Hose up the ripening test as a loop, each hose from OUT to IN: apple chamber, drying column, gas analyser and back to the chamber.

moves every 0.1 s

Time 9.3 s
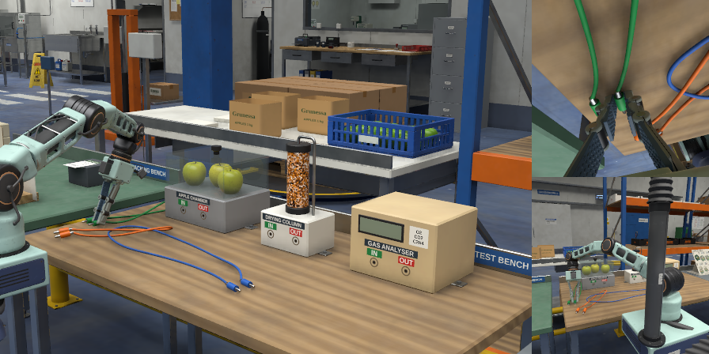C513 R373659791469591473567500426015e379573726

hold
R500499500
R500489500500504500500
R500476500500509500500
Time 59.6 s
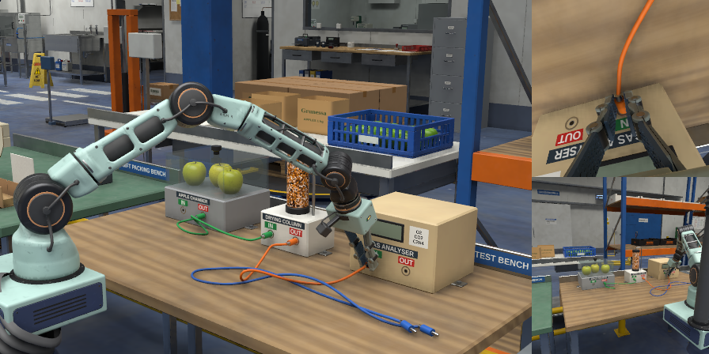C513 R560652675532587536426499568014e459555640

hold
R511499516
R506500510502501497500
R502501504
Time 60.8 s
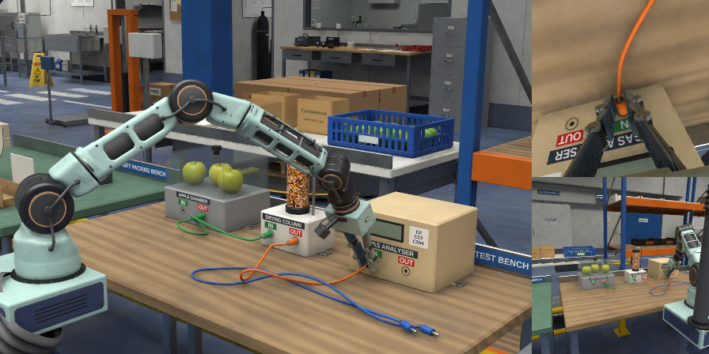C513 R560652674534587537427500568021e458553639

R501500501500500499500
R501500501
R500500501500500500500
hold
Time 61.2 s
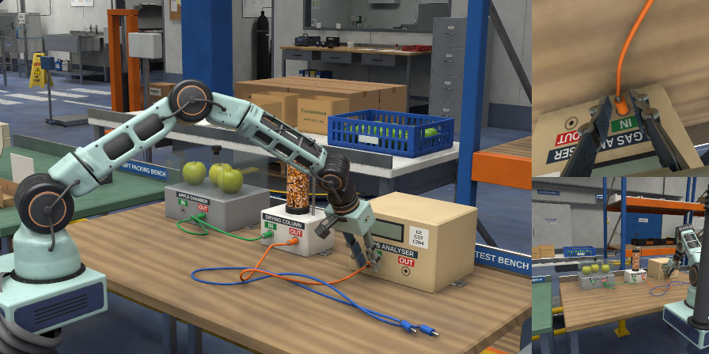C513 R560652675535586537427500568032e458553640

hold
R497492496
R493483492
R489476488
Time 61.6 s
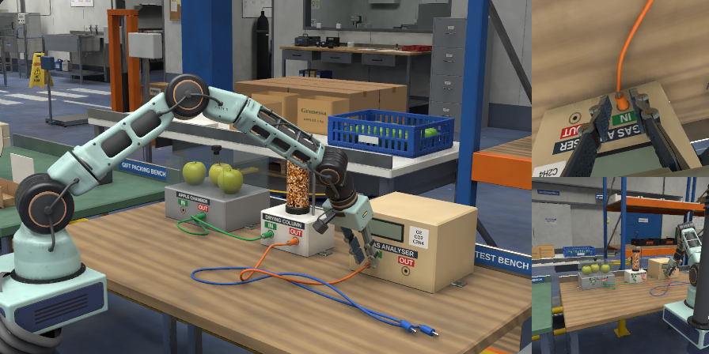C513 R558647672535586537427500568032e456550639

R486476485
R484480482
R483487481
R484494482
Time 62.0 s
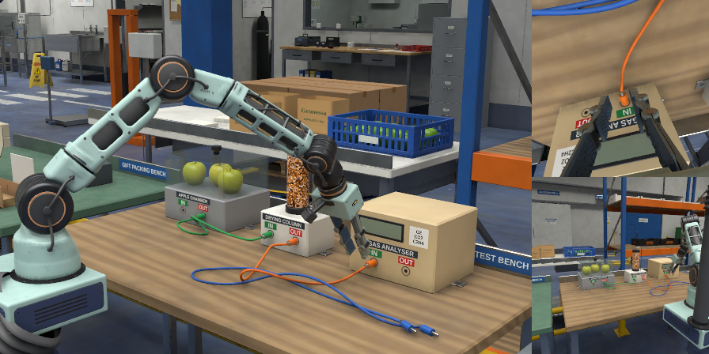C513 R551640665535586537427501568031e450540634

R487498485
R493500492
R498500497
hold
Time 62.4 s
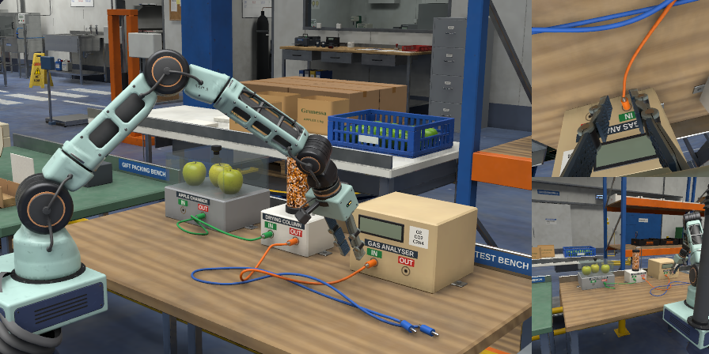C513 R549640662535586537427500568031e447537632

R500500500
hold
B500495500
B500487500
B500479500
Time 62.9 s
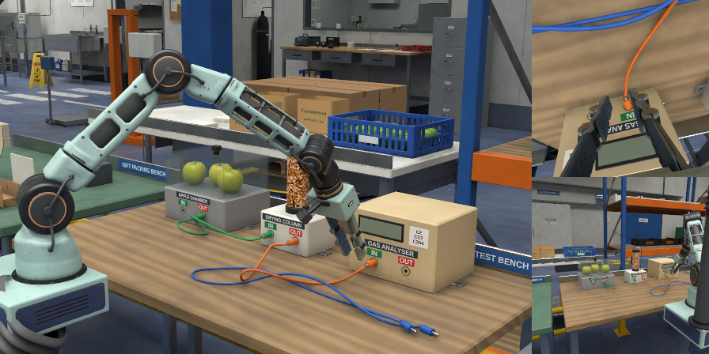C513 R550640660535586537427501568031e449537630

B499474500
B499473500
B500476500
B500483500
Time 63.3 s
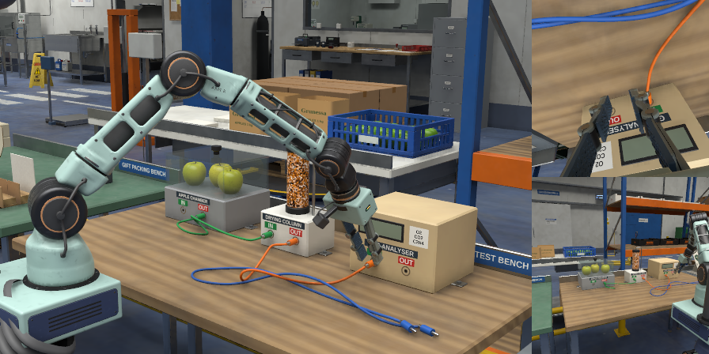C513 R559640652535586537427500568031e457537623

hold
hold
hold
hold
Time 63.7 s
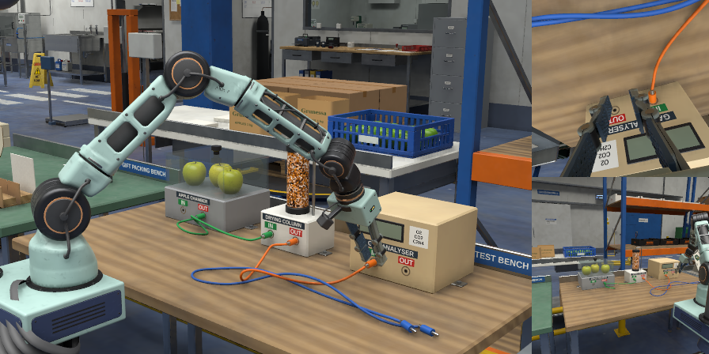C513 R560640651535586537427500568031e459537621

hold
hold
R502489494500508500500
R504479488499517501500
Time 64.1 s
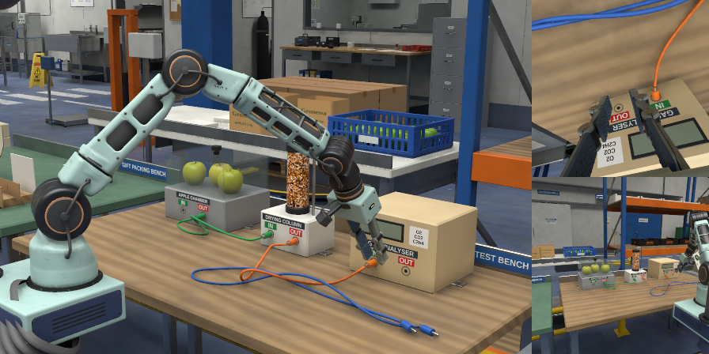C513 R560637649537586534433500574031e457536622

R505477482499523502500
R507484477498526502500
R508489474498527502500
R508492474499528502500
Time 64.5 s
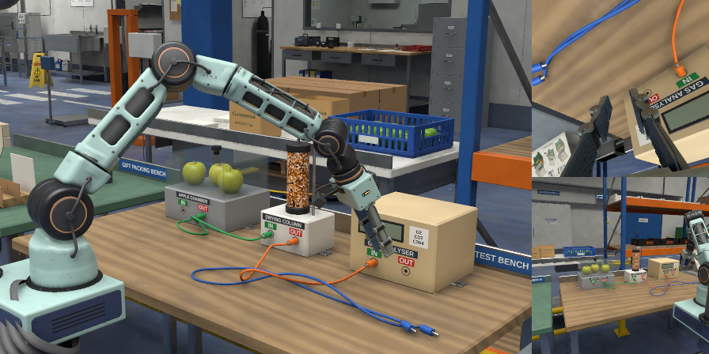C513 R563630639544588516465500594032e452534629

R508496474499528502500
R508498475499528502500
R507499476499528502500
R507500476500528502500
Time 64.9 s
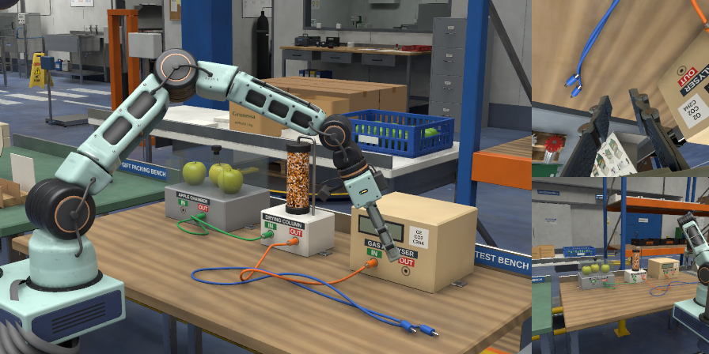C513 R566629628544590497507500600032e452539638

R507502476500528501500e509523522
R507504477500527501500
R506506478500527502500
R506508476501528502500
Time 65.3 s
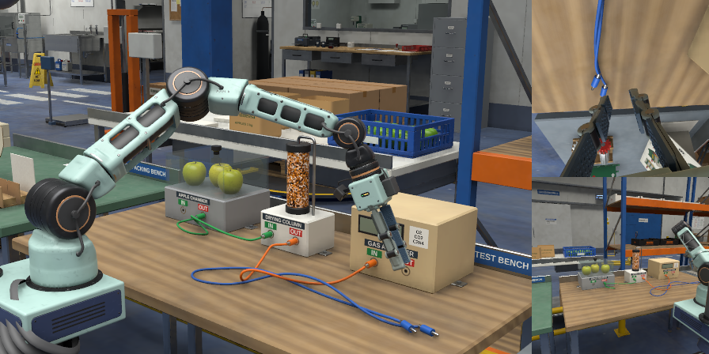C513 R569631618536591481547500588031e457549645

R506512478501528501500
R506516479501527501500
R506521480501527502500
R505524482501527501500
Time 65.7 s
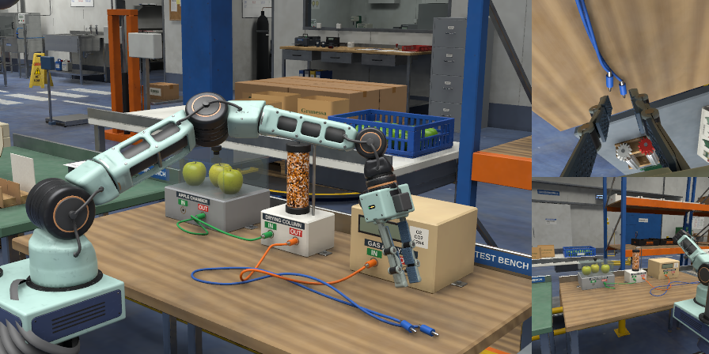C513 R572638609524592470578500562031e467563644

R504526486501524500500
R503523491502518500500
R501514495501510500500
hold
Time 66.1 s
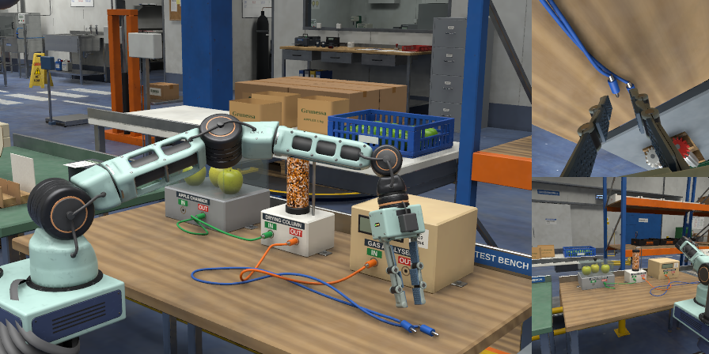C513 R572647606516593466590500543031e474574640

hold
hold
R500500499500500500495
R500502499
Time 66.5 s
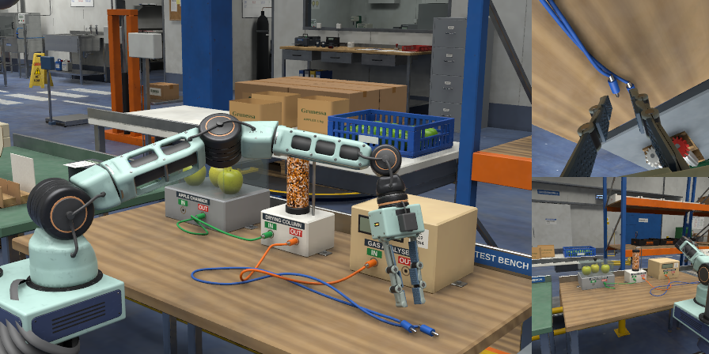C513 R572646606516593466590500543029e474573640

R499505499
R498506500
R498505500499500500500
R499505500
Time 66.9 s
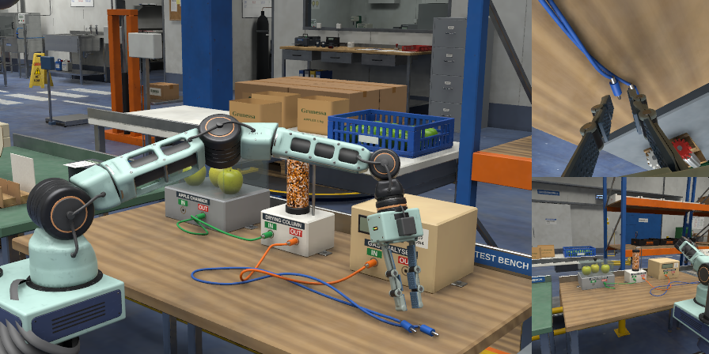C513 R572649605516592465590500543027e474574641

R499506500499501499500
R499506500
R499505500499500500500
R499506499499500500500
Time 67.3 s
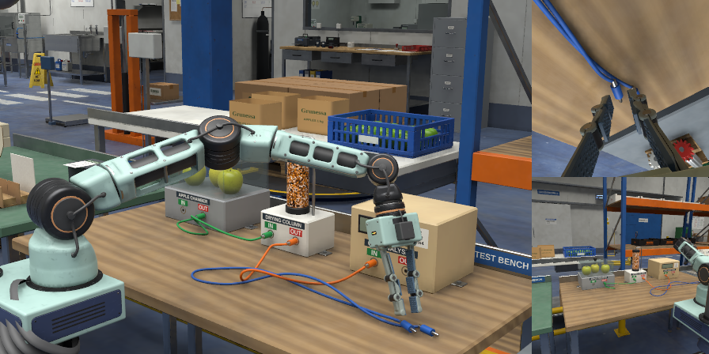C513 R571651605517592464591500542027e473575643

R500506500
R500505500499500499500
R500505500
R499505500
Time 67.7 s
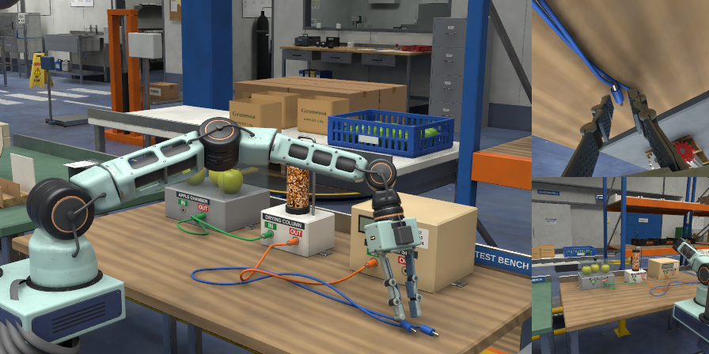C513 R571654605517591463591500542027e473576644

R499506500e500507504
R500506500e501506502
R500506500
R500505500
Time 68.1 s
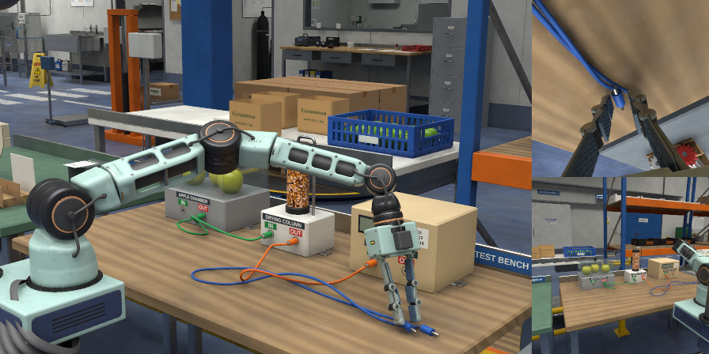C513 R571656605517591463591500542026e473578645

R500506500
R500505500
R500504500
R500503500
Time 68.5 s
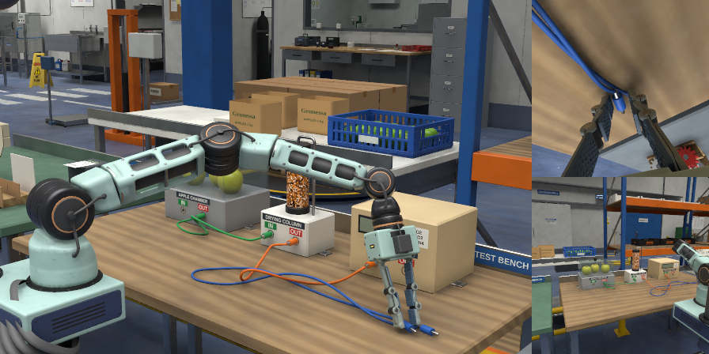C513 R571658605518591463591500542026e473579645

R500504500
R500505500
R500504500
hold
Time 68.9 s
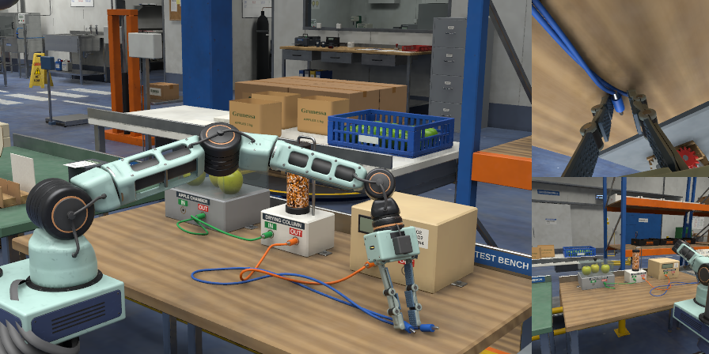C513 R571659605518591463591499542026e473579645

R499504499500501501500
hold
R500501500500500500500
hold
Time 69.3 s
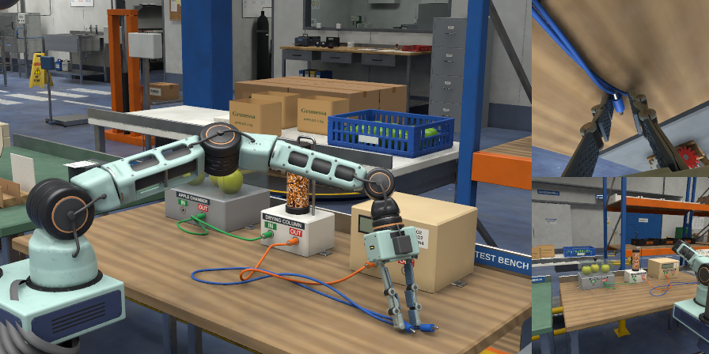C513 R571659606518591463591499542026e473579645

R500501500500500501500
hold
hold
hold
hold
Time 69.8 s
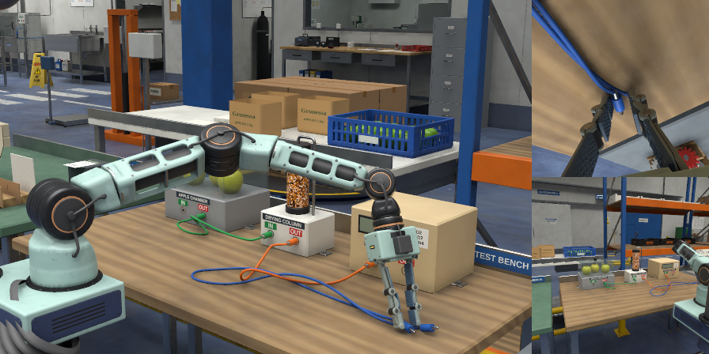C513 R571659606517591463591500542026e473579645

hold
hold
hold
hold
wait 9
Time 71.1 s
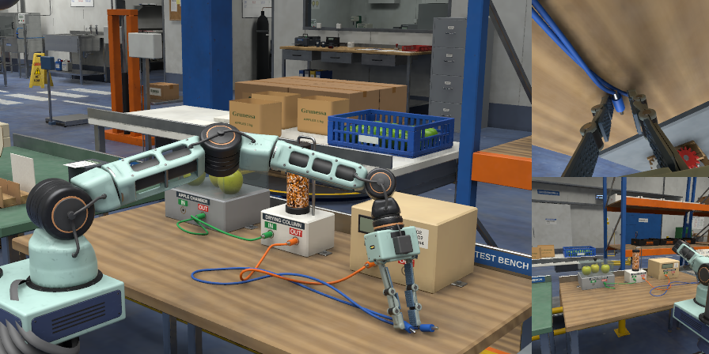C513 R571659605517591463591500542026e474579645

hold
hold
hold
hold
hold
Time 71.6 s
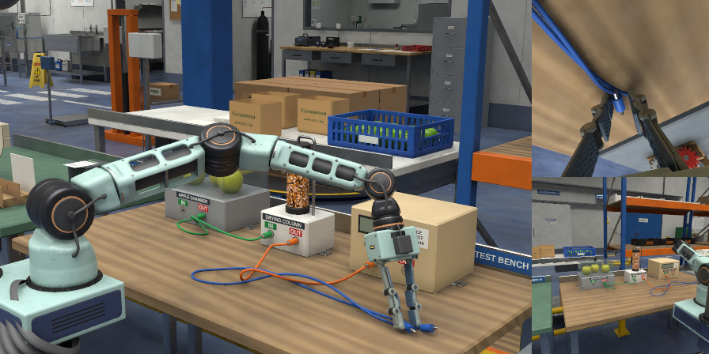C513 R571659605517591463591500542026e474579645

hold
hold
hold
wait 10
R497502499500504500500
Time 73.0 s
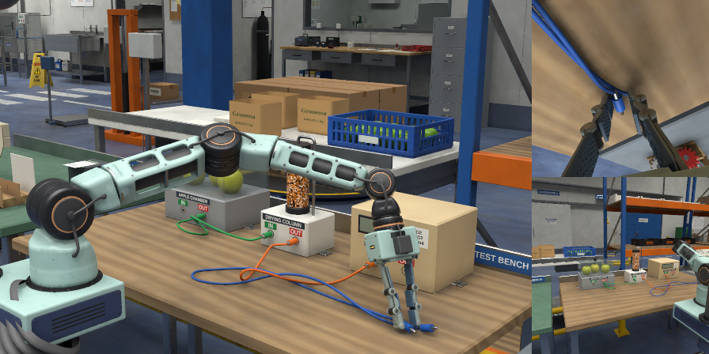C513 R571659606517591463591500542026e474579645

R496503499500507500473
R497503500500505501500
R498503500500502501500
hold
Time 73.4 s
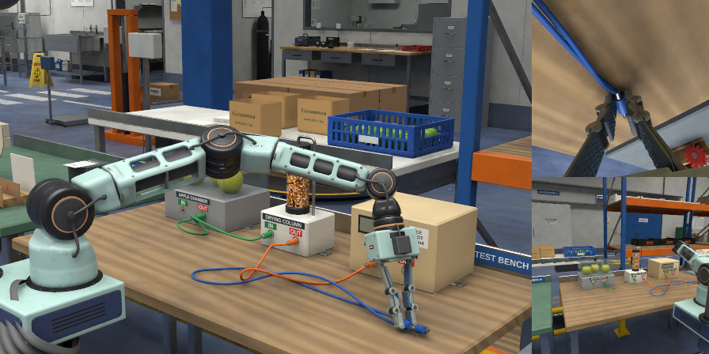C513 R570659605515591462593500536015e474580644

hold
hold
R499500500
R499491500500497501500
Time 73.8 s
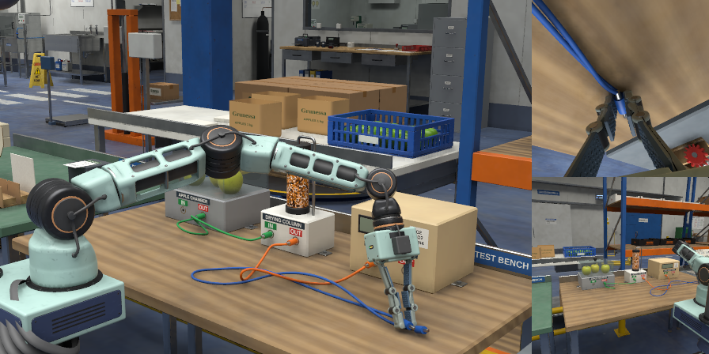C513 R570659605515591462593500536014e474580645

R499479500500493501500
R500468502500485500500
R500463504500477500500
R500464506500474500500
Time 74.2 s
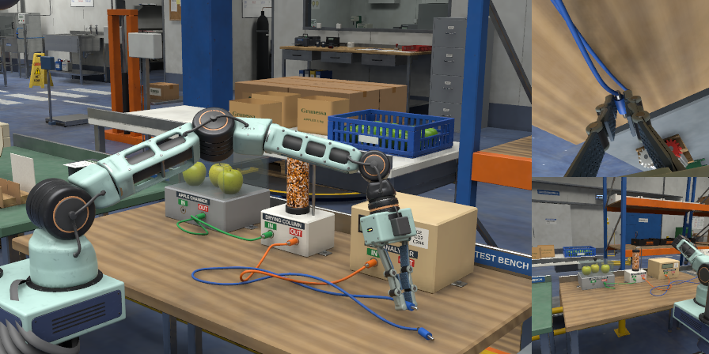C513 R570647606523591466583500555014e469569646

R499467508500473500500
R499472511500473500500
R498476516500473500500
R498481521500473500500e484473494
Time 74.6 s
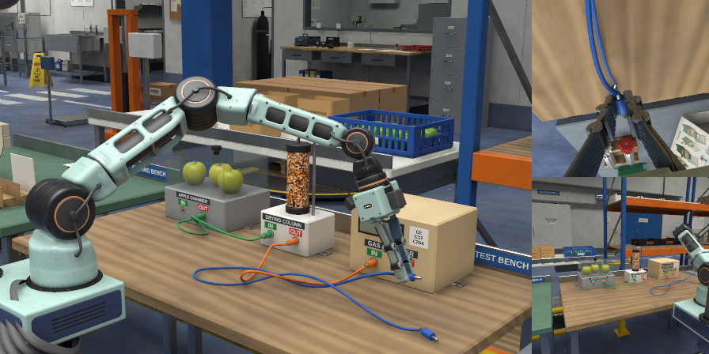C513 R570634611535591478554500584014e461552644

R497487525500472500500
R496492527500472500500
R496496527500473500500
R496498527500473500500
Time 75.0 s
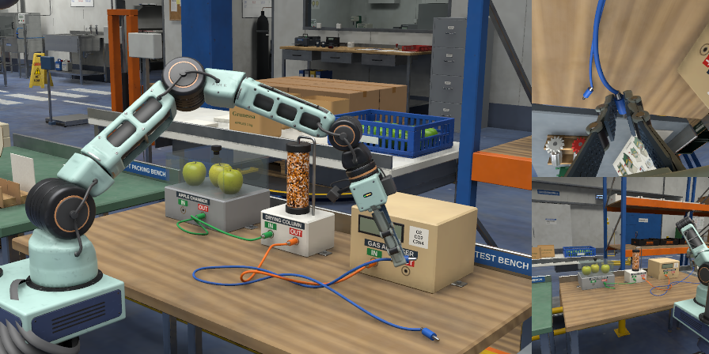C513 R568630623542591494515500599014e455542639

R496500527500472500500
R495503529501472500500
R495505529501472501500
R496510528501472500500
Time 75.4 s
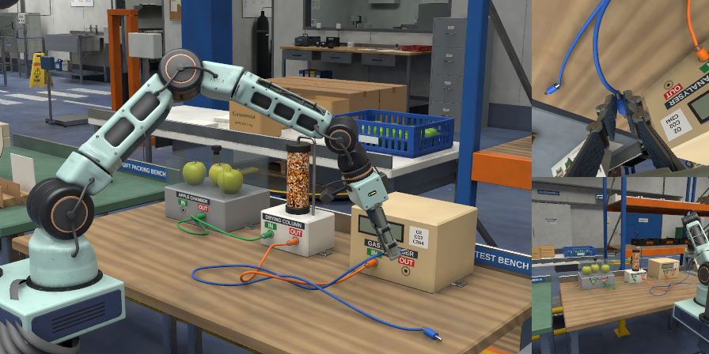C513 R566631635541591511474500596014e455538632

R496516526501473500500
R497524522501472500500
R500530518501473500500
R504531517501478500500e522522493
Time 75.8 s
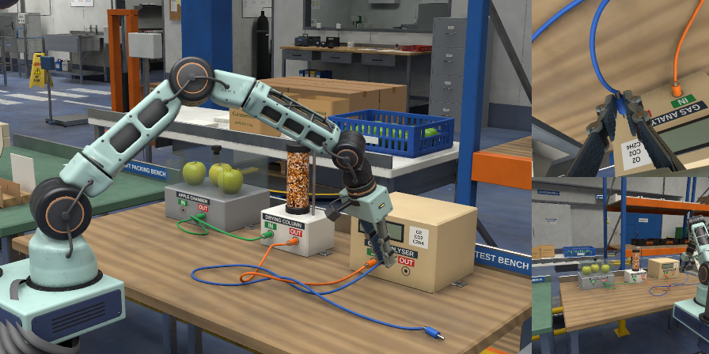C513 R565640645533591527437500578014e462542625

R508529518500484499500
R510523518500491499500
R512516513
R507508508
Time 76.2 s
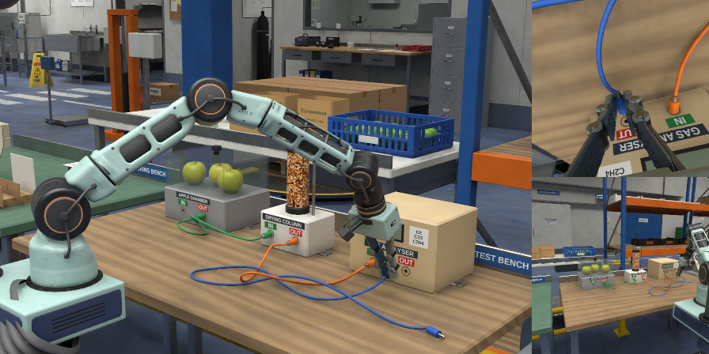C513 R570651652528590532426500567014e470552626

hold
R500499500
hold
R501501500499500501500
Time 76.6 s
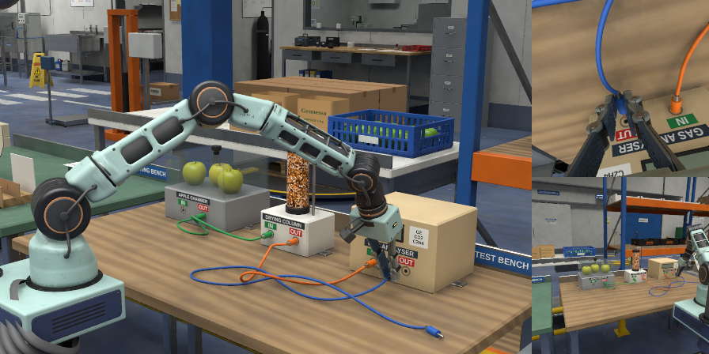C513 R570651653529590532426500567014e470552626

R506501503496501504500
R510501506493502506500
R509502507494501505500
R505501506
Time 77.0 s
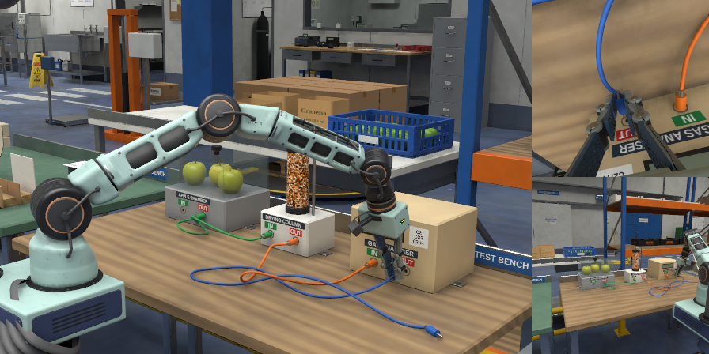C513 R573652655523594525427500568014e473561630

R504499504
R503499504
R503500504
R504501504
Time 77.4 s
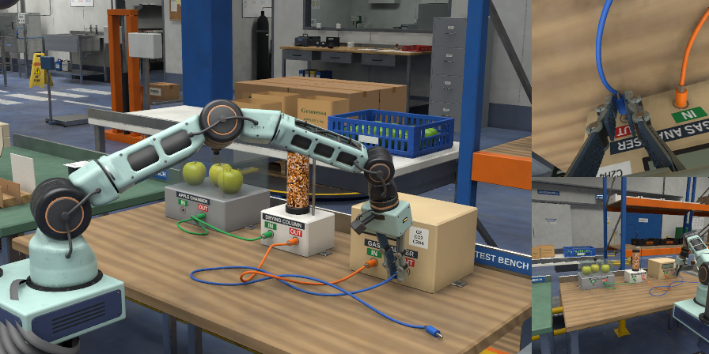C513 R575652657523594525427500568014e474563631

R505500504
R504500504
R503499503
hold
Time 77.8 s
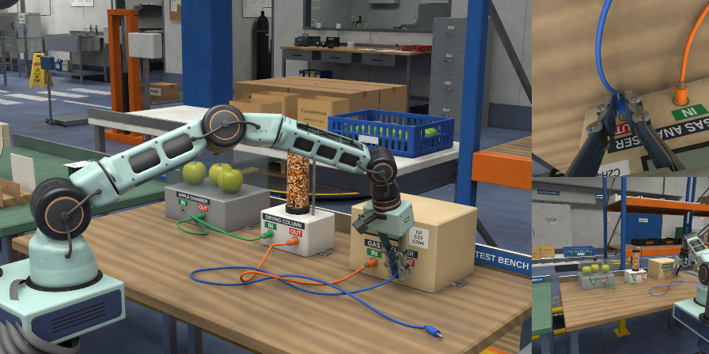C513 R576652658522594524427500568014e475566631

hold
R506499505
R509500509
R511499512
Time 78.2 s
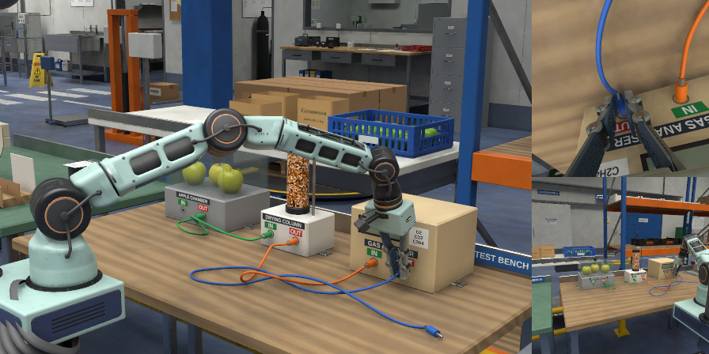C513 R577652659522595524427499568014e477568631

R512499514
R513499516
R511498515
R511499516
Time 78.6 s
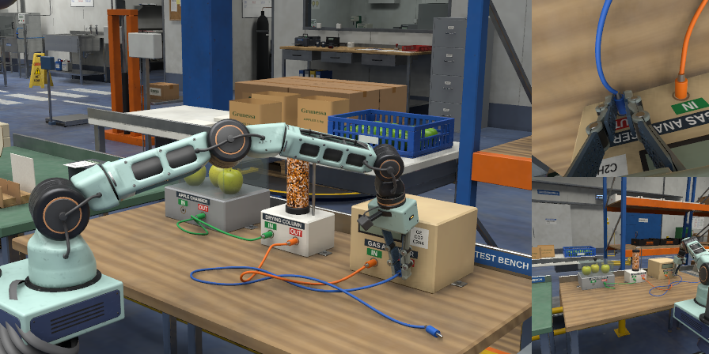C513 R578652660520595523427499568014e479574630

R511499514
R507500508
R502501502
R499501499
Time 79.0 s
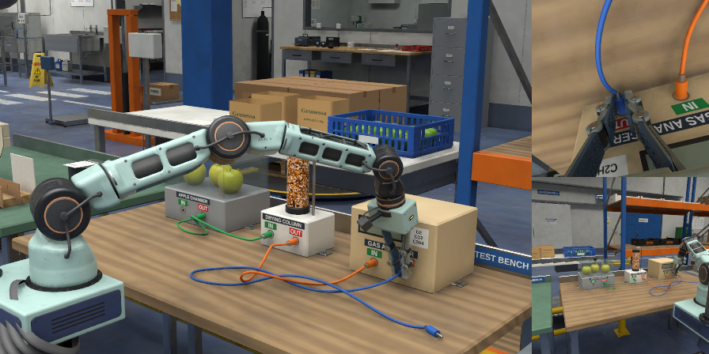C513 R578652660521595524426500568014e478571631

R498501497
hold
hold
R499500499500500500518
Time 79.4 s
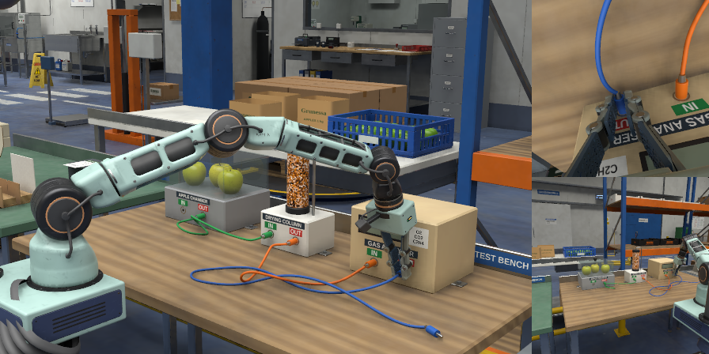C513 R578652660523594525427500568014e477568631

R500500499
hold
R501500500
hold
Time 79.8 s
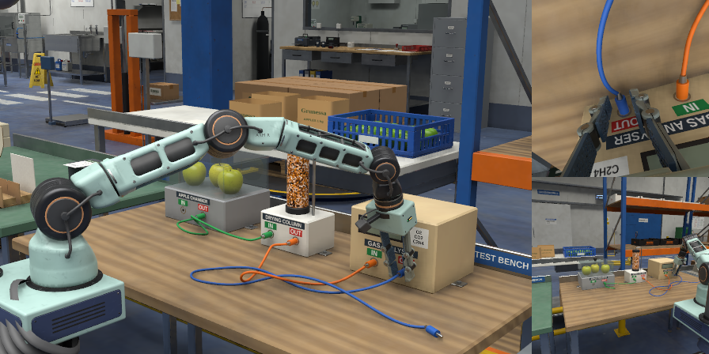C513 R578652660523594524427500568032e477568631

hold
hold
hold
R497492497
R493483492
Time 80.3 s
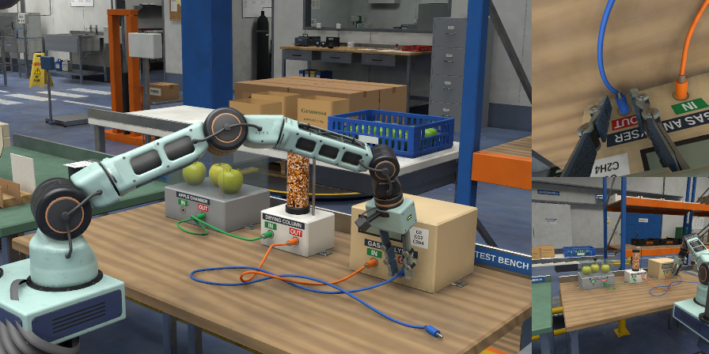C513 R577650659523594525427500568032e476567630

R489476488
R487476485
R484480483
R483487481
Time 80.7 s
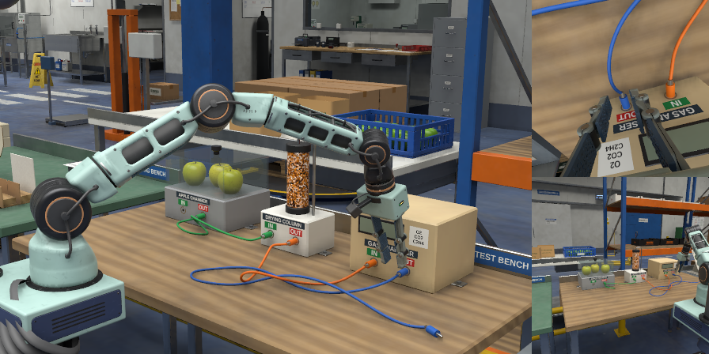C513 R571641652523594525427500568032e470555628

R484494482
R487498485
R492500492e495494501
hold
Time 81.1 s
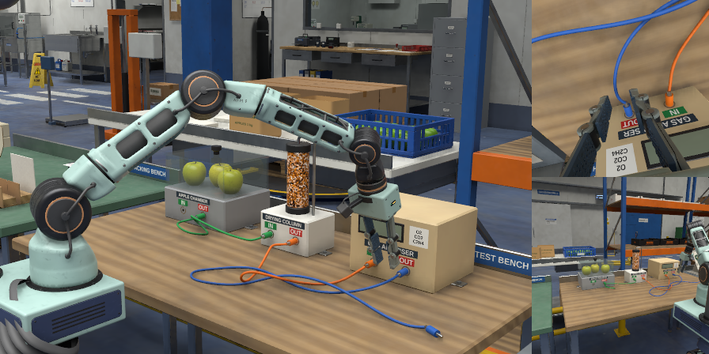C513 R566639647523594525427500568032e466548627

hold
hold
R500500500
B500495500
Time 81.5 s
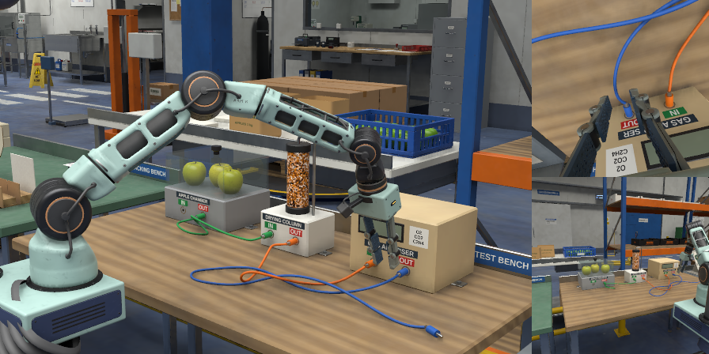C513 R566640647523594524427500568032e466548627

B500487500
B500479500
B500474500
B500473500
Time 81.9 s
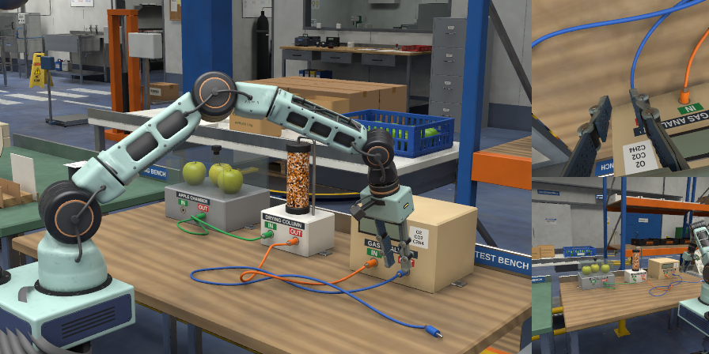C513 R573640641523594524427500568032e472548622

B500477500
B500484500
B500493500
hold
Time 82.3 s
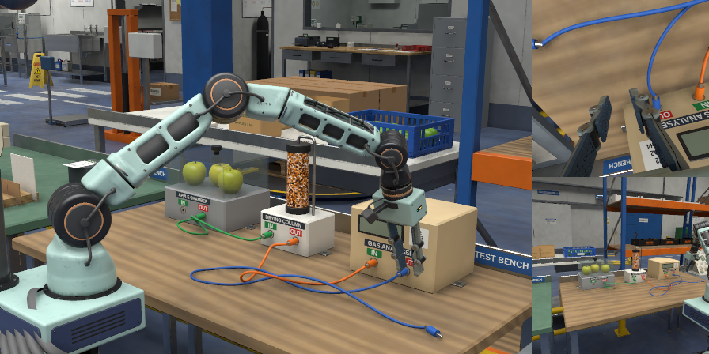C513 R578640637523594525427500568032e478548617

hold
hold
hold
hold
R501489495500511500500
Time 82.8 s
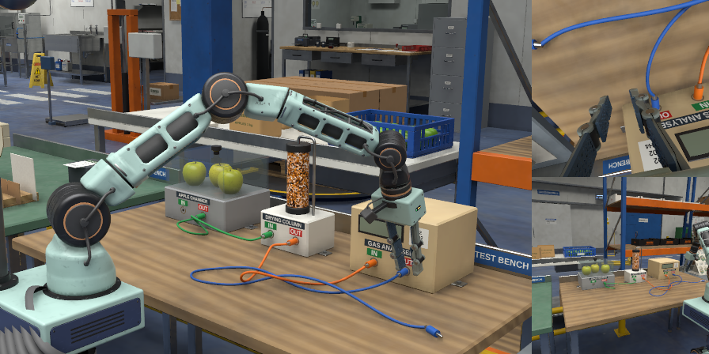C513 R577640637523594524427500568032e478548617

R503478488500522500500
R504477483500527499500
R505484480500528499500
R505490479500529500500
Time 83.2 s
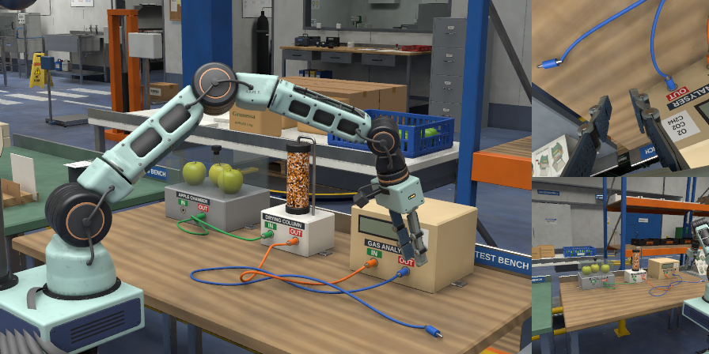C513 R579631630531594515457500590032e472543621

R505492478500530500500
R505497478499530499500
R505499478499529499500
R504501478500529499500
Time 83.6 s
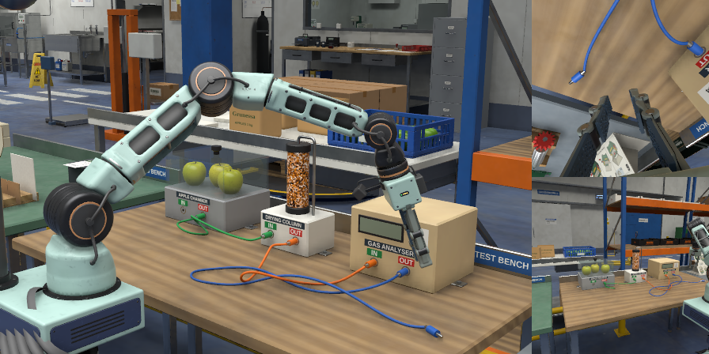C513 R581629621535594500500500600032e471545626

R504503478500530499500
R504506480499530500500e508522516
R504509481499530500500
R504512483499529499500
